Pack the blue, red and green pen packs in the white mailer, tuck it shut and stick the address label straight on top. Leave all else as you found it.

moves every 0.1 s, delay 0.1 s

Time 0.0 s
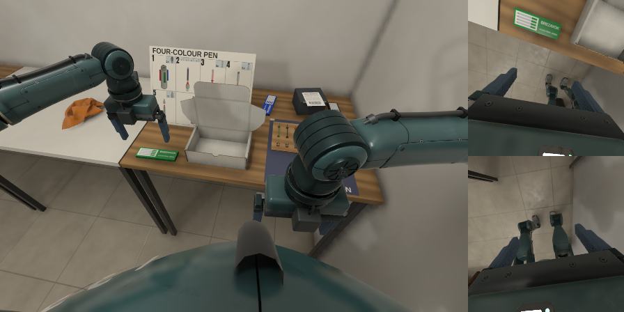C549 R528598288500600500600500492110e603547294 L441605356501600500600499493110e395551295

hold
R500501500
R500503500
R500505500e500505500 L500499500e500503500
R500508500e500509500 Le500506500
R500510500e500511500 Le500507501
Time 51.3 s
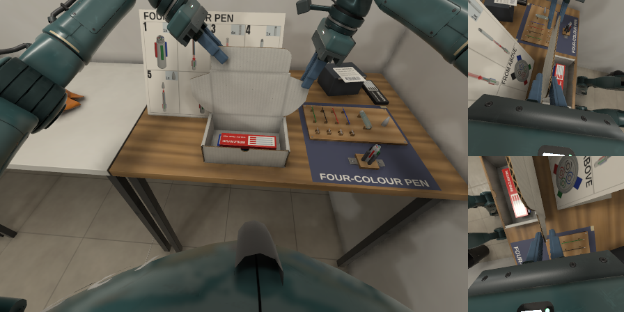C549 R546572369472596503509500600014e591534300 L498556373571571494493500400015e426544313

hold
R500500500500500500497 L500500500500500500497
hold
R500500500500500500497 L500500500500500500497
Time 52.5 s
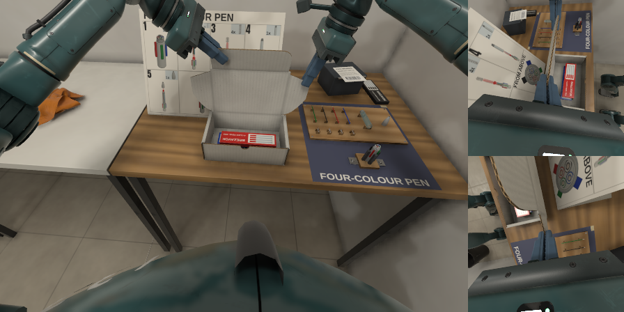C549 R546571369473596503509499600002e591534300 L498556370573564523493540409002e409552305

L499506496532500498500
L500506497532500498500
L500506498532500498500e480518479
L500506498532500498500
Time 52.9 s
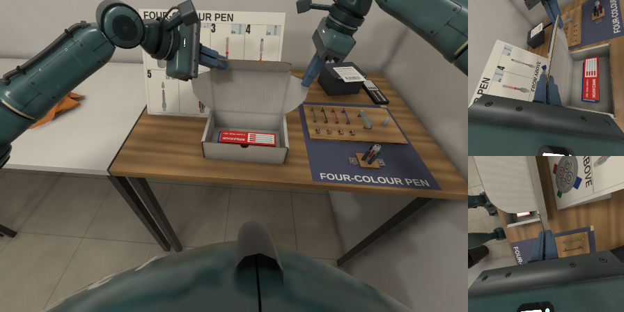C549 R546571369473596503509499600002e591534300 L498558368575547547495575434003e401559298

L500506498532500498500
L501506498532500498500
L501506499532500498500
L501505500531500498500
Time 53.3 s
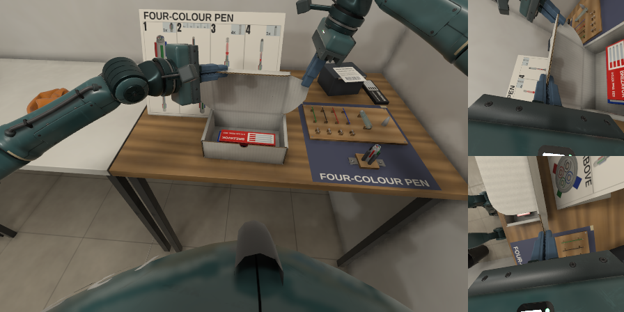C549 R546572369473596503509499600002e591534300 L497561367576517563498597476003e396569289

L501504500526500498500
L501503500517500499500
L501499501501500500500
L501496502485500501500
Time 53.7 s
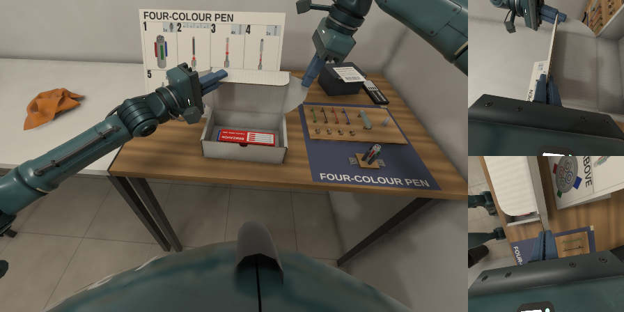C549 R546572369473596503509499600002e591534300 L497563366576491564501599513003e398581283

L501493503474499502500
L501493503468499503500e496465520
L500494503466499503500
L500494503467499502500
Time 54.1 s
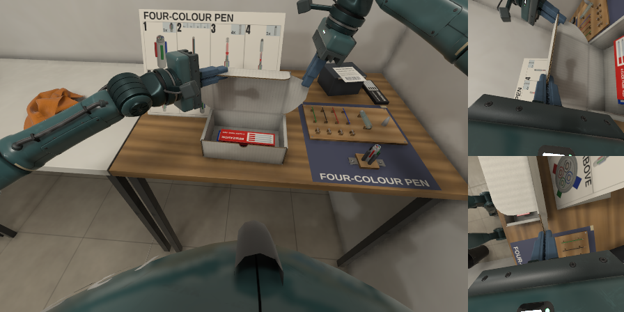C549 R546572369472596503509499600002e591534300 L498560367576516563498598479003e395568290

L500495503472499502500
L501496502480499501500
L501498501490499500500
hold
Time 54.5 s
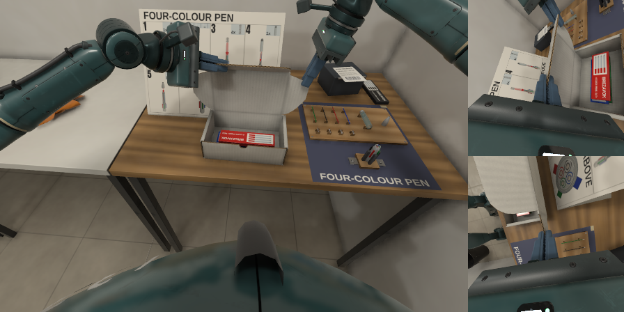C549 R546571369472596503509499600002e591534300 L498558368575542551495580441003e399558297

hold
L500500500500500500518
hold
hold
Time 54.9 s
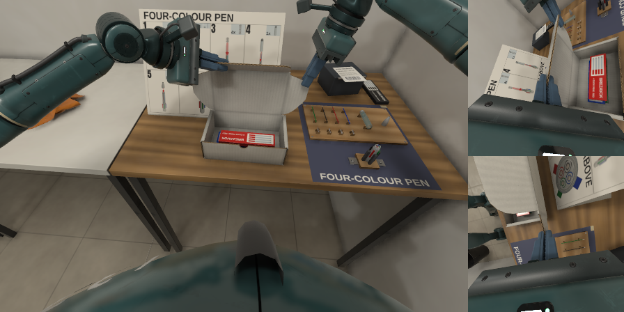C549 R546571369472596503509499600002e591534300 L498558368575544550495579439004e399558297

hold
L498499499500500500510
L490495494
L482490489498499501506
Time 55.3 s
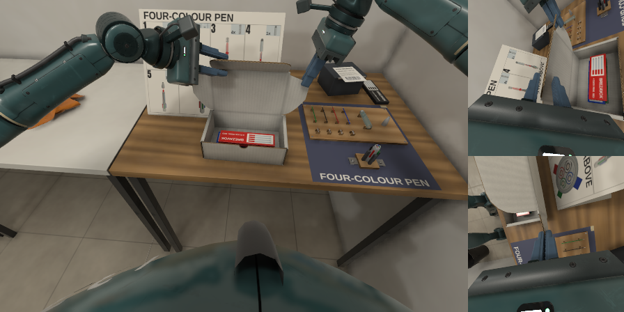C549 R546571369472596503509500600002e591534300 L497558368575544550495579439030e399558297

L478492492492497505500
L478496499485496509500
L481502507479494513500
L485506511475493516500
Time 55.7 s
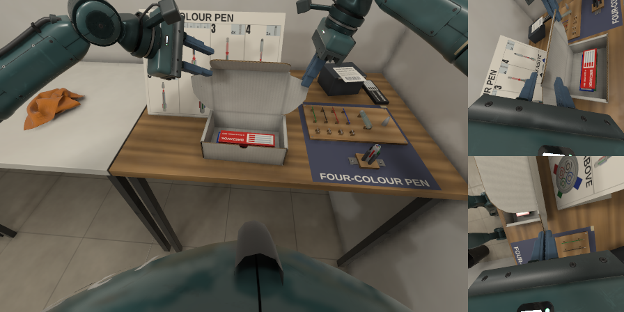C549 R546571369472596503509500600002e591534300 L488555365569555547492570429036e395553296

L487507512474493517500
L487507512474493516500
L486507512474493516500
L487506511475493516500
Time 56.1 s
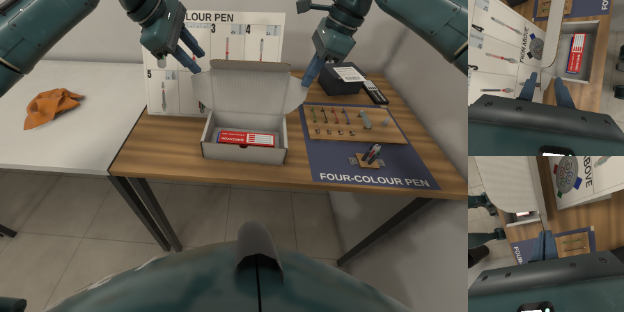C549 R546571369472596503509500600002e591534300 L482558370548584525487535407036e408542306

L489504509480494514500
L492503506486496510500
L495502503492497506500
hold
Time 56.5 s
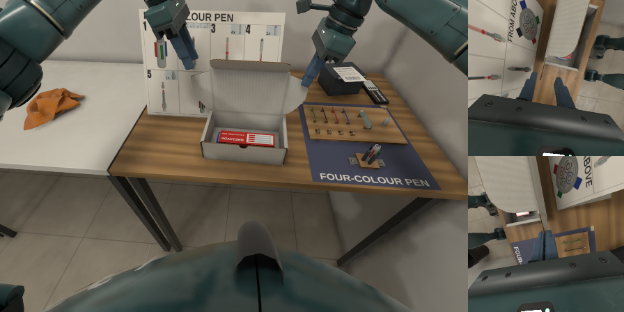C549 R546571369472596503509500600002e591534300 L478560374529596499491502400036e425533313

hold
L500500501
hold
hold
L503507502500501500500
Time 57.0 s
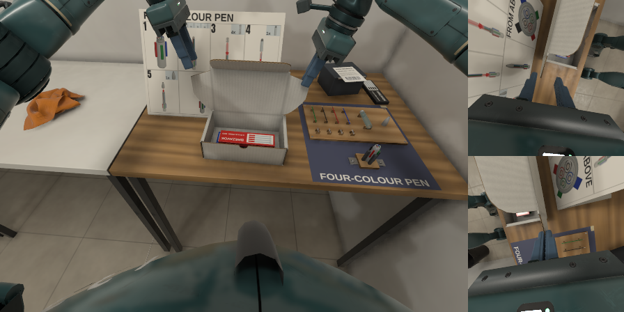C549 R546571369472596503509500600002e591534300 L477560374527596498493500400036e427532313

L505515504500502500500
L506519504500502500500
L505517504501502499500
L505516505
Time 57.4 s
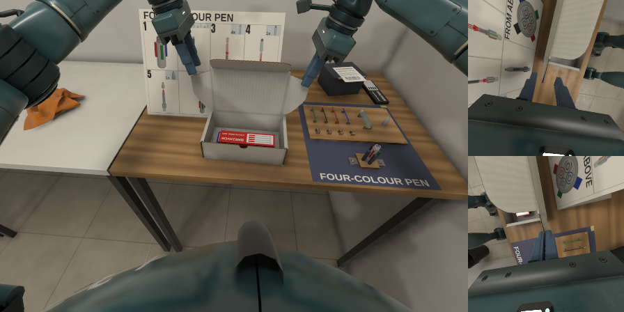C549 R546571369472596503509500600002e591534300 L479565375527596497490500400036e429534314

L505514504500501500497
L503509502
L500503501500500500497
hold
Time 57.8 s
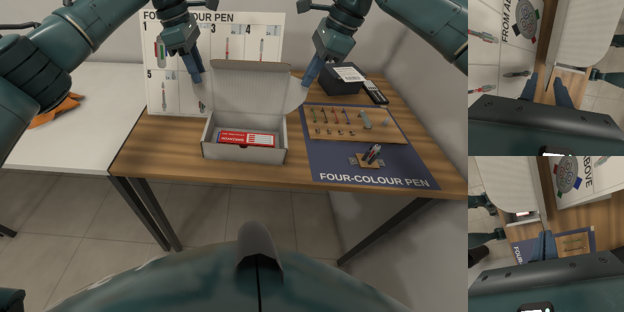C549 R546571369472596503509500600002e591534300 L481571377527596497489500401030e431537314

L500499500500500500497
hold
L500500500500500500497
hold
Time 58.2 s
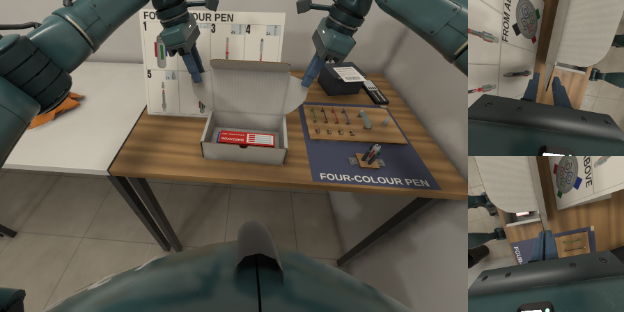C549 R546571369472596503509500600002e591534300 L481571377528596497489500401027e431537314

L500500500500500500497
hold
L500500500500500500497
hold
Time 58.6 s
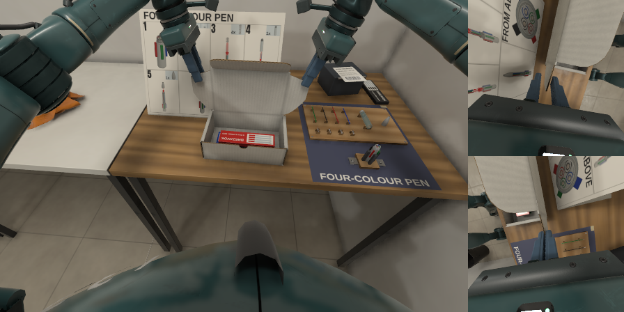C549 R546571369472596503509500600002e591534300 L481571377528596497489500401021e431537314

L500500500500500500497
hold
L500500500500500500497
hold
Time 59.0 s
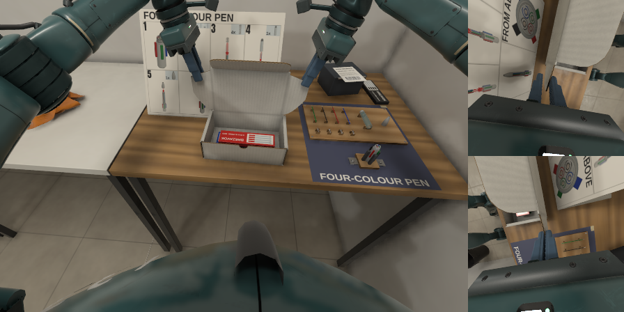C549 R546571369472596503509500600002e591534300 L481571377528596497489500401015e431537314

L500500500500500500497
hold
L500500500500500500497
hold
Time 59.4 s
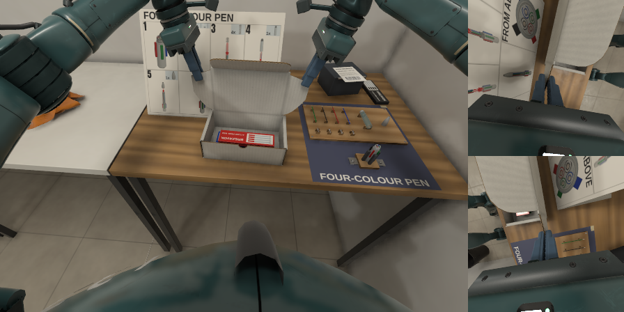C549 R546571369472596503509500600002e591534300 L481571377528596497489500401007e431537314

R500500500500501500500 L500500499500499500500e497498499
R499500498500507500500e506497496 L500500497500493500500e490499499
R498500496500514500500 L500500496500486500500
R497500494500520500500 L501500494500480500500
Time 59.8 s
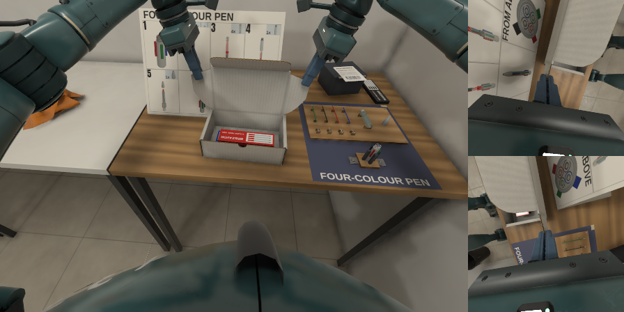C549 R546571368473596504513500599002e592533300 L481571377528596498493500400002e429536314

R496500493500525500500 L502500493500475500500
R495500494500527500500 L503500492500473500500
R493500494500526500500 L504500492500473500500
R493499494500526500500 L505500492500474500500
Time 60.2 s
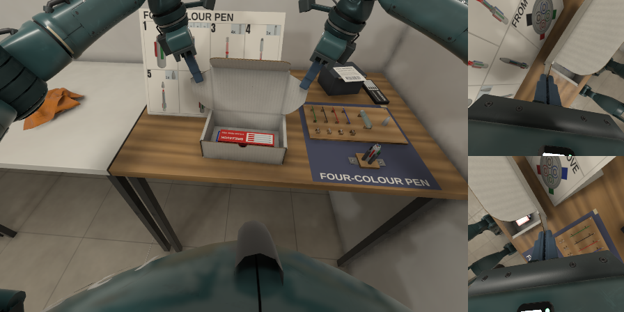C549 R545571366476596514547499588002e598534297 L481571374527596508529501404002e421539312

R492499495500527500500 L506500493500474500500e493498498
R491500496500527500500 L507500493500474500500
R491500496500526501500 L507500494500474500500
R491500497499526501500e494494503 L508501494500474499500
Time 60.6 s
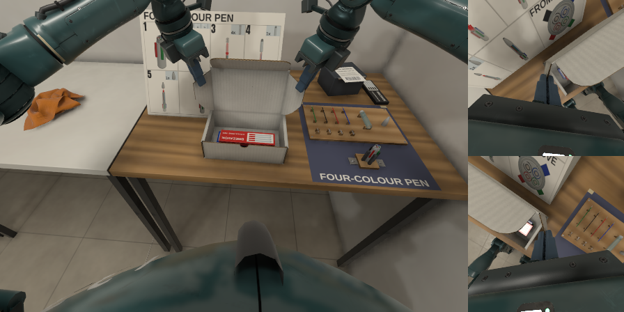C549 R542572363484596523578499562002e600533296 L482571371521596518564501423002e418539311

R490499498500526500500e490492505 L508500495499474499500
R490500499500526500500e488494506 L509500496499474500500
R490500500500526501500e489495505 L509500496500474500500
R490499501500526501500 L510500497500474500500
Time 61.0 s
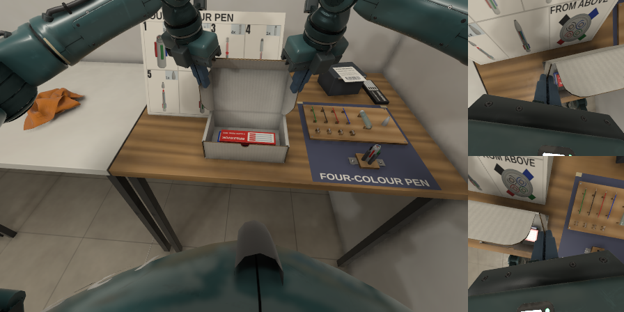C549 R539571362494596527596499526002e596530297 L485571369512596525589500455002e420538311

R490500500501525501500 L509500497501475499500
R491502497506521501500 L508502494506478498500
R493504492512516500500 L506505490511483498500
R495507488517509499500 L502508487517491497500
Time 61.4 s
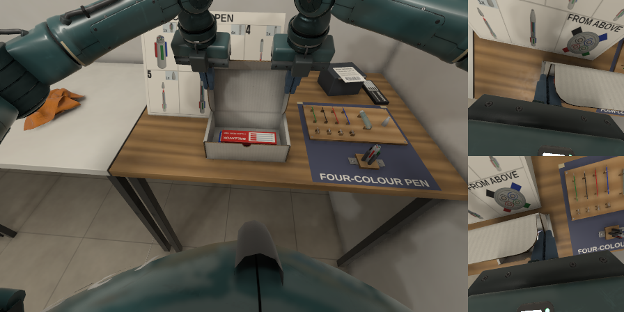C549 R535572362504595531599499489002e592529299 L488572367503595531600500491002e423538312

R497509486520502498500e508503496 L500510485520498497500e475508491
R498511485521500497500e516505492 L499512485521501498500
R498512486522499498500e512508494 L499513486522501498500
R498513488521499498500e506509497 L499515487521500497500
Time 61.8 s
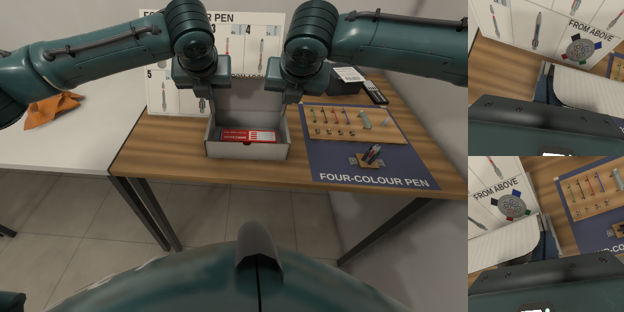C549 R534576356510582557598501481002e598530297 L488575361503582558600497499002e414541309

R498513489520499497500 L499515488520500497500
R498511491517500498500 L500513490517501498500
R498508494512500499500 L500509493512501499500
R499504497506499499500 L501506497506500499500
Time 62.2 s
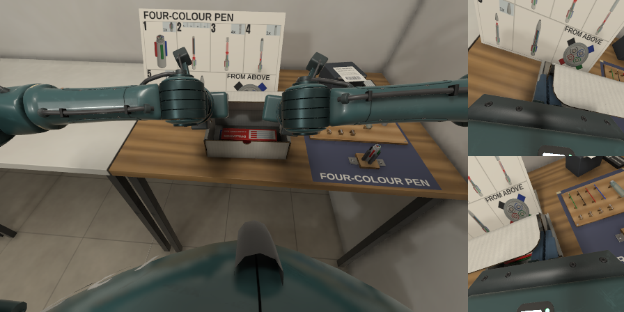C549 R533581351512560579598504482002e600535296 L488580356506560580600493497002e409549306

R499502499 L501503499
hold
hold
R499500497499501499500 L501500497500502501500
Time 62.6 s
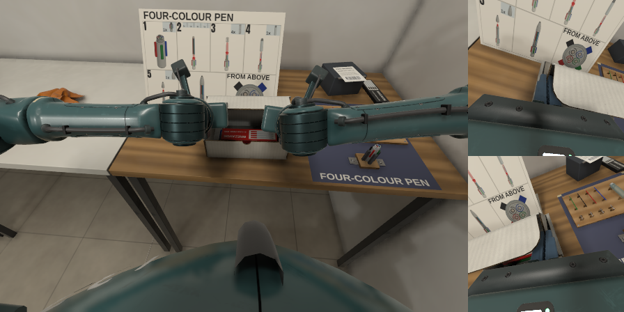C549 R533582350512556582598505483002e600537296 L487582355506556583600492497002e408550305

R499500492 L500501494
R498499489500502499500 L500501492500503500500
R498499489500502500500 L500501492
R498500490500502500500 L500501492499502500500
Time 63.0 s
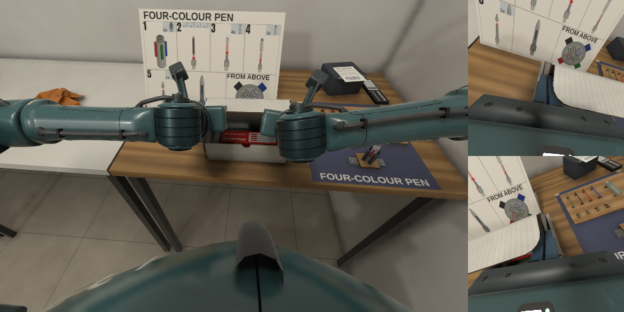C549 R533582346514555582598505480002e599537297 L487582352509555583600493494002e407551304

R498500491 L501500493499502501500
hold
R499499499500500499500 L501501499
L501501500500501500500
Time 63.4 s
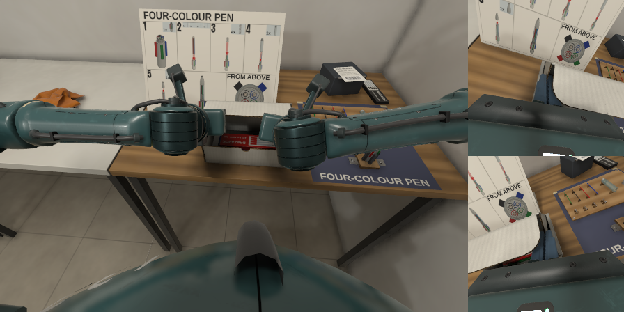C549 R533582343515556582597505478002e598538297 L487581350510556583600493493002e406551304

hold
R499500501
R499500501499500500518
hold
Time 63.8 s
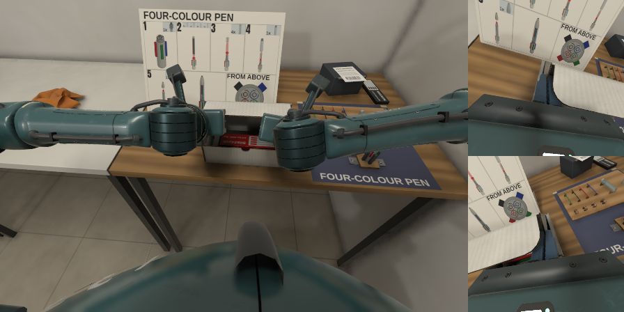C549 R533582343516555582597505478002e598538297 L487582350510555583599493493002e406551304

R500499501500500499500
hold
hold
R502498497
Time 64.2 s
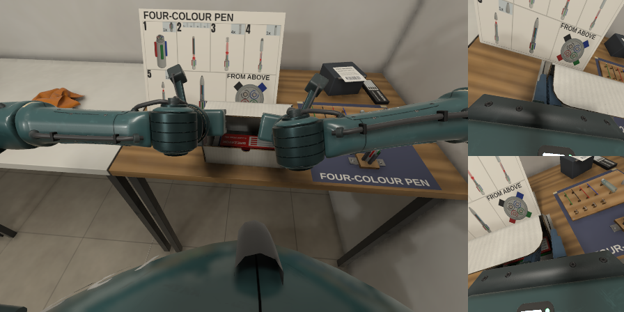C549 R532582343516556582598504478020e597538298 L487582350510555583599493492002e406551304

R502494491e502494499
R500488483e500491499
R500485477e500491499 Le499499500
R514487480e515493491
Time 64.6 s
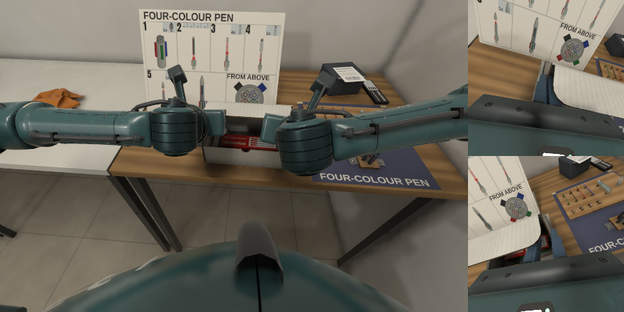C549 R533578337516556582598504478020e598535297 L488581350510555583599493492002e406550304

R529489487499498499520e531492479
R524487494497489494500e534488473
R508478500495480489500e530478473
R497474503493475486500
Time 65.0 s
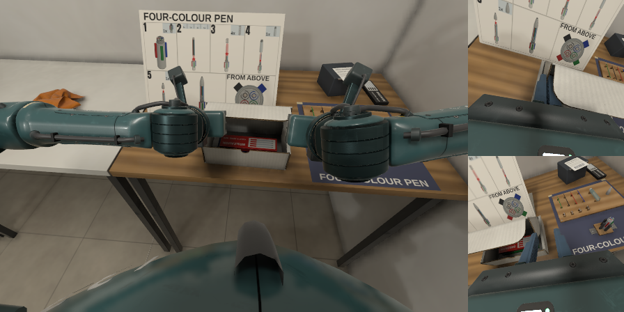C549 R541572332510557581599498490036e608532290 L487582350510555583599493492002e406550304

R491475504493474486500
R488479505493474486500
R486483507493474486500
R483487509493474486500
